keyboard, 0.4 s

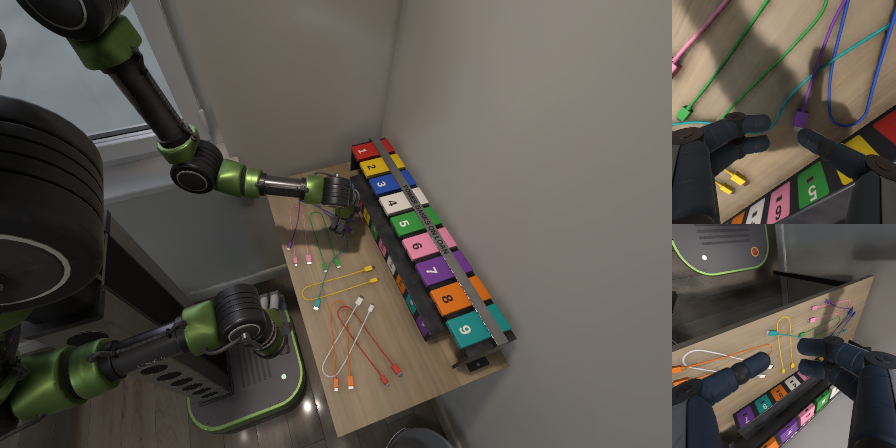R -119 733 255, 6 81 58, -27 -54 79, 25, tips 0 -22 130, 12 21 130, -12 21 130. L 38 865 599, -3 100 -5, 55 6 84, 25, tips 0 21 130, 12 -20 130, -12 -21 130. Base. Camera 910, 1 82 58, 100 -1 0

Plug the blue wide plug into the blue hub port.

L> d8 w13 i2 e4 l1 x1
